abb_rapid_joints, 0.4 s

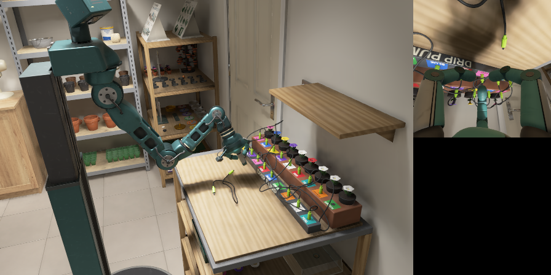R joints 0 25 106 -26 -107 -91, 578 -9 106, 44 26 -86, 0 96 29, 26, tips 0 -21 137, 19 11 136, -18 10 137. Torso joints 688. Base. Camera 115 -1185 808, 23 87 -43, 96 -28 -5
MoveAbsJ [0.3,25.0,106.3,-25.6,-107.4,-90.6], vmax, fine, tool0;
g_MoveTo 26.2;
Set_thumb [0.0,-21.3,136.8];
Set_index [19.1,11.1,136.4];
Set_middle [-18.0,10.4,136.7];
Set_torso [687.9];
Set_base [0.0,0.0,0.0];

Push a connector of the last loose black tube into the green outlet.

MoveAbsJ [-6.4,26.0,101.5,-31.5,-103.1,-114.1], vmax, fine, tool0;
Set_thumb [0.0,-21.3,136.9];
Set_index [18.9,11.0,136.2];
Set_middle [-18.0,10.6,136.6];
